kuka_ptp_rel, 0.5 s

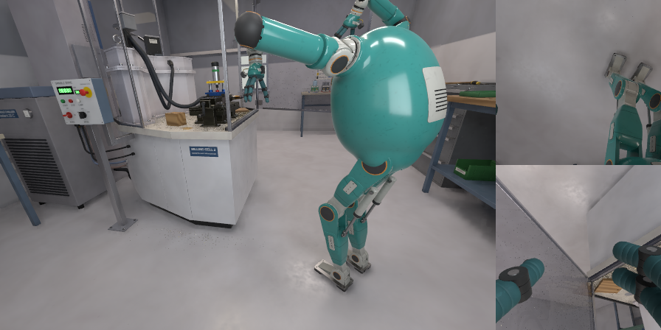R joints 144 93 -67 126 114 -106 -14, 349 -256 1253, 50 -8 -86, 15 99 0, 54, tips 0 -36 146, 12 35 147, -12 35 147. L joints 53 102 -23 125 -71 101 -28, 322 374 1000, -15 7 -99, 28 -95 -11, 126, tips 0 75 145, 12 -74 147, -12 -74 147. Torso joints 445. Base. Camera -459 969 1067, 77 -52 -37, -57 -82 -4

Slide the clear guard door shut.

R: PTP_REL {A1 -4.42, A2 26.74, A3 0.87, A4 4.29, A5 5.86, A6 7.54, A7 -37.33}
R: GRIP(37.3)
R: SET_thumb({thumb_x 0.0, thumb_y 6.5, thumb_z -1.0})
R: SET_index({index_x 0.0, index_y -5.5, index_z -0.5})
R: SET_middle({middle_x 0.0, middle_y -5.5, middle_z -0.5})
L: PTP_REL {A1 -0.05, A2 0.24, A3 0.10, A4 -0.09, A5 0.12, A6 -0.12, A7 -0.22}
